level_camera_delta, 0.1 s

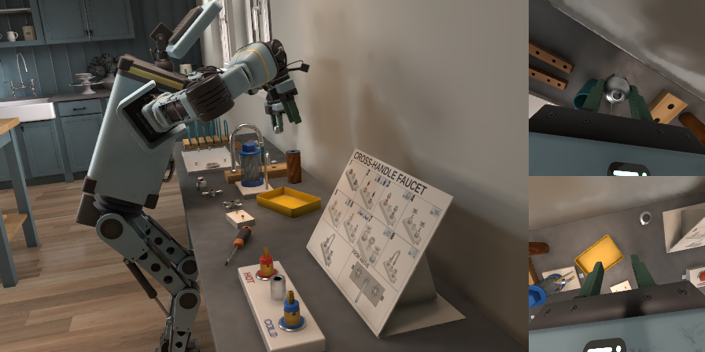R 74 254 1423, 30 95 0, 25 -8 -97, 48. L 33 418 2121, 7 100 5, 50 0 -86, 41. Base. Camera 570, -2 29 96, 100 7 0

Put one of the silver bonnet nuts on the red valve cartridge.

R500500500 L500500500500500500490 B499486500
